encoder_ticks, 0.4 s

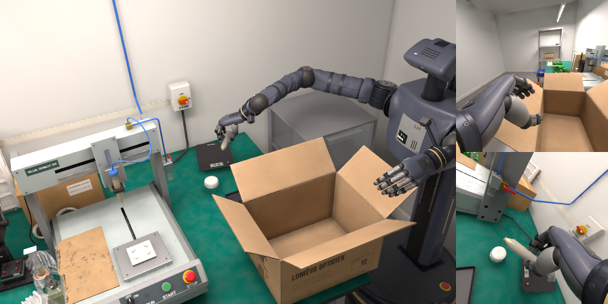R joints 100 50 -98 78 -128 66 -111, 715 -393 982, 22 -8 -97, 83 -51 23, 17, tips 15 28 124, 22 61 126, 4 61 125, -12 59 122, -28 57 109. L joints 75 81 -38 138 60 -73 92, 477 266 1149, 58 -41 -71, -80 -44 -40, 50, tips 15 -15 124, 21 -79 125, 4 -79 125, -12 -80 122, -27 -82 109. Torso joints 597. Camera 1188 975 1939, -27 -77 -58, -92 38 -7
3190,2613,938,2934,592,2801,784,17,15,28,124,22,61,126,4,61,125,-12,59,122,-28,57,109,2898,2966,1617,3622,2725,1219,3097,50,15,-15,124,21,-79,125,4,-79,125,-12,-80,122,-27,-82,109,597

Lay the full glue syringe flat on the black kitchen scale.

3137,2649,926,2832,628,2735,697,3,15,46,119,21,49,122,4,56,122,-12,57,122,-28,58,109,2898,2967,1617,3622,2725,1219,3097,50,15,-14,124,21,-79,125,4,-79,125,-12,-80,122,-27,-82,109,597
